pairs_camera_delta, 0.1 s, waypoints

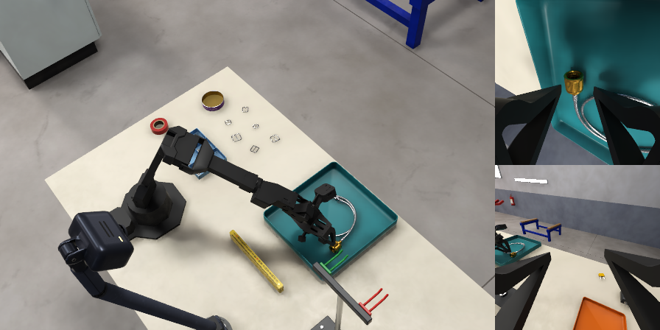R 375 478 1063, 54 -60 60, 83 27 -48, 66. L 232 213 1604, 59 57 57, -51 -28 81, 39. Camera 2342, -10 -58 -81

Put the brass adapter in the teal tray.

R: position x=+0 y=+0 z=+0 rotation rx=-0.1 ry=+0.0 rz=+0.0 | L: position x=-14 y=-23 z=-32 rotation rx=-0.9 ry=+1.0 rz=-0.7 grip=+19
